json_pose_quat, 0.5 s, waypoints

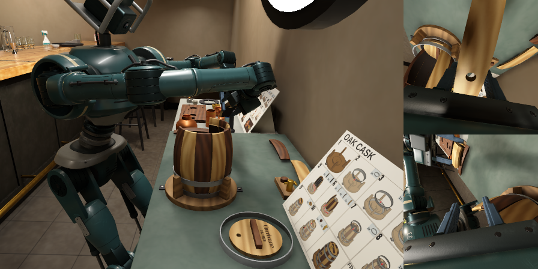R 454 74 288, -55 58 -60, 65 -14 -74, 46. L 404 259 230, 29 -44 -85, 83 55 0, 49. Base. Camera 705 -790 531, -35 87 -36, 92 38 4
{"right": {"position": [0.454, 0.074, 0.288], "rotation": [0.441, -0.752, -0.483, 0.084], "gripper": 0.046}, "left": {"position": [0.404, 0.259, 0.230], "rotation": [0.240, 0.456, 0.847, -0.130], "gripper": 0.049}, "base": [0.000, 0.000, 0.000]}

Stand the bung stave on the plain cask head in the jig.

{"right": {"position": [0.480, 0.135, 0.289], "rotation": [0.571, -0.767, -0.241, 0.164]}, "left": {"position": [0.404, 0.258, 0.231], "rotation": [0.243, 0.460, 0.844, -0.130], "gripper": 0.039}}
